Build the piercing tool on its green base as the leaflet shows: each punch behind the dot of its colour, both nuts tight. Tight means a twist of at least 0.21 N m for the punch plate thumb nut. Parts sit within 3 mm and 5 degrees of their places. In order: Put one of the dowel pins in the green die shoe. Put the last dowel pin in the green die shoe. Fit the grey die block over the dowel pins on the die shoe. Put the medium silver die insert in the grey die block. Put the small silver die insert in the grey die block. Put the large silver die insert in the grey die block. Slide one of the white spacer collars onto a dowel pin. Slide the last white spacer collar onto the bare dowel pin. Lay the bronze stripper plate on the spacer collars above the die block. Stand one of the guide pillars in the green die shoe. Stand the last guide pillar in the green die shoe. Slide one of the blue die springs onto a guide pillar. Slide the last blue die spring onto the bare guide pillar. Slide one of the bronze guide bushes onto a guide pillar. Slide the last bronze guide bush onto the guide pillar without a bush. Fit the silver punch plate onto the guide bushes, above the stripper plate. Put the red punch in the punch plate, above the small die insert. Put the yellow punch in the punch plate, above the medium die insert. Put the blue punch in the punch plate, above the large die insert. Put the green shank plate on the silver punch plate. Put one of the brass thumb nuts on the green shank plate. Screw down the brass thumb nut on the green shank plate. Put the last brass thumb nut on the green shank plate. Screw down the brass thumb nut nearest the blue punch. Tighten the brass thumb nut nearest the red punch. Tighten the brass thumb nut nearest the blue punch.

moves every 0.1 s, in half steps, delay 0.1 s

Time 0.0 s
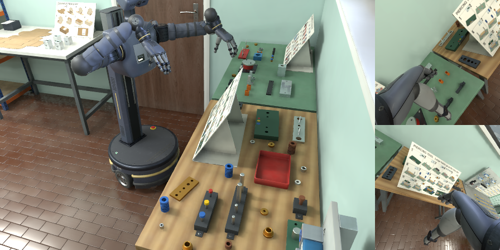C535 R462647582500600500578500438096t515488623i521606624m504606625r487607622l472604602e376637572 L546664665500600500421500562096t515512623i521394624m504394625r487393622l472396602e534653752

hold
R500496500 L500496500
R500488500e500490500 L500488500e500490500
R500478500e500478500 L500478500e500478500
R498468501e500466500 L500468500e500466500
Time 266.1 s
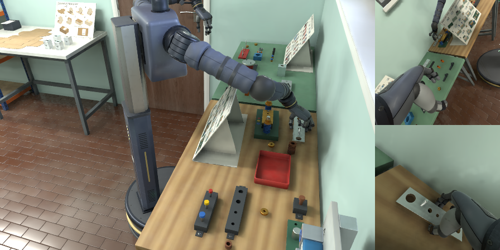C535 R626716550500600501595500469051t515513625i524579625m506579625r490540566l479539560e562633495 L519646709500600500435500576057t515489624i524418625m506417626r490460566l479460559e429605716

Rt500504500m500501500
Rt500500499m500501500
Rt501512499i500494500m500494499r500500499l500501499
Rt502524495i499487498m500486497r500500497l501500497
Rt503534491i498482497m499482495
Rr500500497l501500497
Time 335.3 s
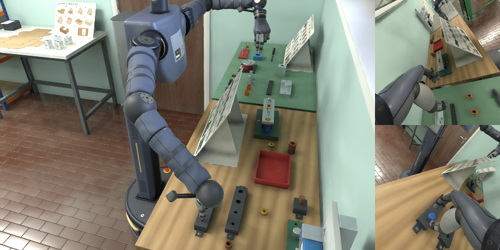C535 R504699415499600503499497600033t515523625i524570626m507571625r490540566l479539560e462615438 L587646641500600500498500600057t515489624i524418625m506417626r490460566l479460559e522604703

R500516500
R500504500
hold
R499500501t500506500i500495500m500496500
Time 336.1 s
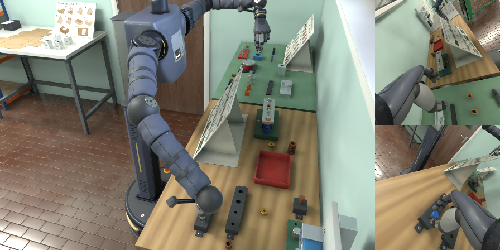C535 R504704415501600503499497600022t515529625i524564626m507566625r490540566l479539560e463618438 L587646640500600500498500600057t515489624i524418625m506417626r490460566l479460559e522604703

Rt500504500i499494500m500495500
Rt500505500i499494500m500495500
Rt500500499i499499500m500495500
Rt501505498i500497498m499499499
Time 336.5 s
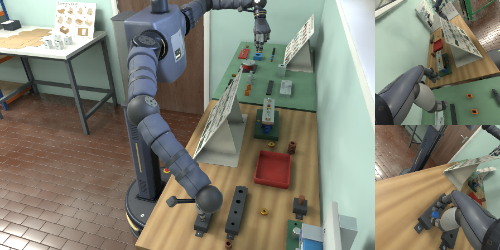C535 R504704415501600503499497600014t515531625i524559626m507561626r490540566l479539560e463618438 L587646640500600500498500600057t515489624i524418625m506417626r490460566l479460559e522604703

Rt501510497i499496498m499498498r500500498l500500498
Rt501511497r500500497
Rl501500497
Rt501508498i499495499m500497499r500500497
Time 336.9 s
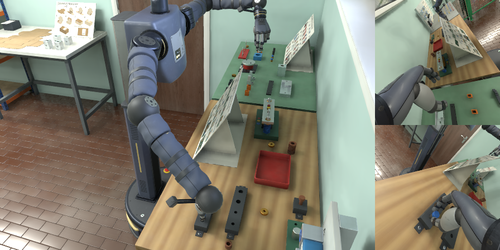C535 R504704415501600503499497600013t515533624i524560626m506561625r490540564l479539558e463618438 L587646640500600500498500600057t515489624i524418625m506417626r490460566l479460559e522604703

Rr500500497l501500498
Ri499494498l500500498
R500498500t501509498r500500497l500500498
R500486500m500496499l500500498
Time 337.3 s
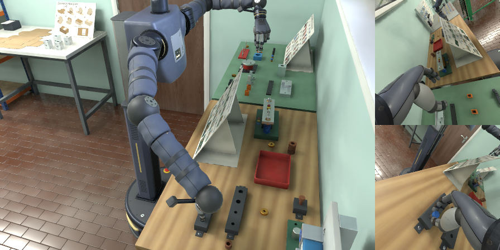C535 R504704415501600503499497600013t515532624i524559626m506561625r490540561l479539555e463618438 L587646640500600500498500600057t515489624i524418625m506417626r490460566l479460559e522604703

R500472500r500501497l500501498
R500458500l500501498
R500452500t501510497m500496498l500501498e480472497
R500460500r499501498
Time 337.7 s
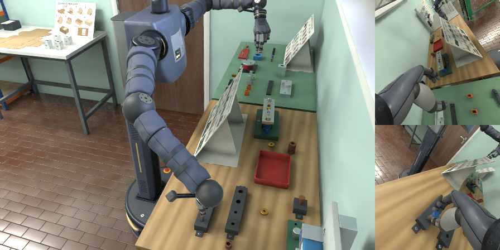C535 R505697415501600503498497600013t514532624i524559626m506561625r491541558l479540553e461615437 L587646640500600500498500600057t515489624i524418625m506417626r490460566l479460559e522604703

R500472500t501511497i499494498l500501499
R499486501r499501499
R500494500r500502499
hold
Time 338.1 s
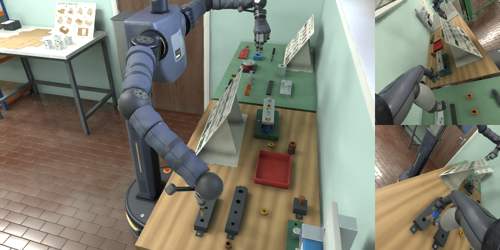C535 R504692416501600503499497600012t514533624i524559626m506561625r490542556l478541551e458612437 L587646640500600500498500600057t515489624i524418625m506417626r490460566l479460559e522604703

hold
B500500501
B500500508
B500500522
R501500501 L500500503 B500500538
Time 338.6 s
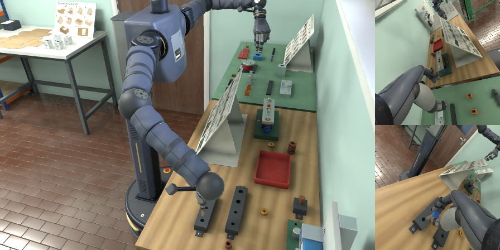C535 R506692416501600503498497600012t514533624i524559626m506561625r490543556l478542551e459612437 L587646641500600500497500600057t515489624i524418625m506417626r490460566l479460559e521604703

R503498503 B500500551
R504498505 L500502506 B500500561
R502498503 L498500504 B500500567
B500500570
